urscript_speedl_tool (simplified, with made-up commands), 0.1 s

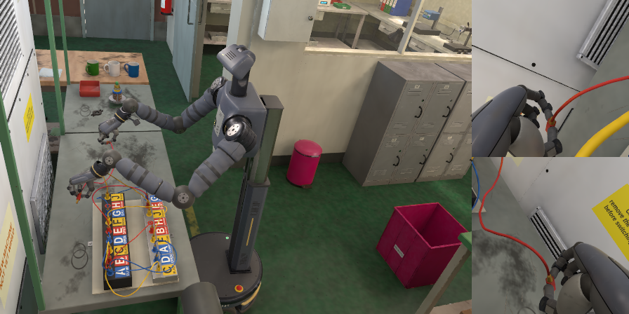R -478 1087 1610, -16 99 2, -74 -11 -66, 2, tips 18 34 107, 19 57 108, 7 45 63, -10 43 56, -22 41 51. L -478 1086 1200, -11 94 -32, 99 11 -1, 2, tips 19 -34 106, 22 -57 108, 6 -45 62, -11 -43 55, -23 -42 51. Base. Camera 1237, 8 55 83, 99 -14 0

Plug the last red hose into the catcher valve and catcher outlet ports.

right: speedl(in_tool([0.000, 0.000, 0.000, 0.00, 0.00, 0.00]), a=5)
right: rq_move(255)
right: set_thumb([0.000, 0.000, 0.000])
right: set_index([0.000, 0.000, 0.000])
right: set_middle([0.000, 0.000, 0.000])
right: set_ring([0.000, 0.000, 0.000])
right: set_little([0.000, 0.000, 0.000])
left: speedl(in_tool([0.000, 0.000, 0.000, 0.00, 0.00, 0.00]), a=5)
left: rq_move(255)
left: set_thumb([-0.010, -0.006, -0.007])
left: set_index([0.000, 0.000, 0.000])
left: set_middle([0.000, 0.000, 0.000])
left: set_ring([0.000, 0.000, 0.000])
left: set_little([0.000, 0.000, 0.000])
set_base([0.000, 0.000, 0.24])
